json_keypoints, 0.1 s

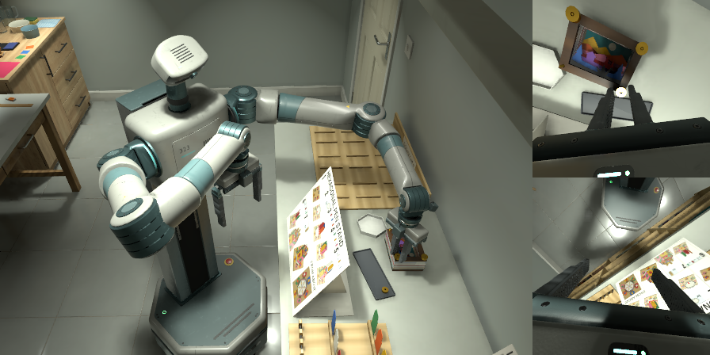R 359 -45 337, 0 0 -100, 0 100 0, 128. L 704 330 82, 0 0 -100, 97 -23 0, 29. Base. Camera 1036 -586 1227, -54 52 -67, 71 71 -3
{"right": {"points": [359.2, -44.4, 456.6, 358.9, -118.7, 336.7, 358.9, 29.3, 336.4]}, "left": {"points": [704.4, 330.5, 201.8, 728.0, 324.7, 81.8, 680.6, 336.1, 81.8]}, "base": [0.0, 0.0, 0.000]}

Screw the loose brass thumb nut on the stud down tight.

{"right": {"points": [359.5, -44.7, 456.5, 359.2, -118.8, 336.5, 359.2, 29.2, 336.4]}, "left": {"points": [704.6, 331.3, 201.4, 727.0, 340.4, 81.4, 681.9, 321.7, 81.5]}}
